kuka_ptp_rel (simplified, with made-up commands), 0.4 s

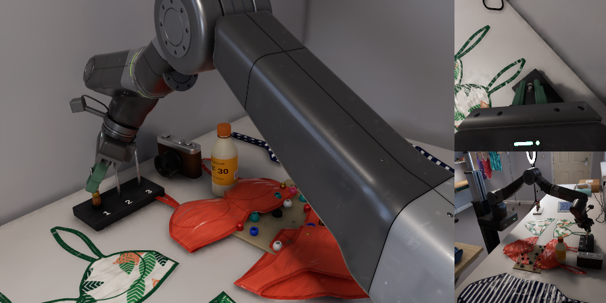R joints 2 74 31 30 66 104, 837 25 85, 22 45 -87, 90 -43 0, 16. Torso joints 457. Base. Camera 77 274 526, 70 -55 -45, -62 -78 -1

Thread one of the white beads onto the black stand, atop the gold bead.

PTP_REL {A1 -0.01, A2 -0.51, A3 -0.09, A4 -0.18, A5 0.60, A6 0.39}
GRIP(31.2)
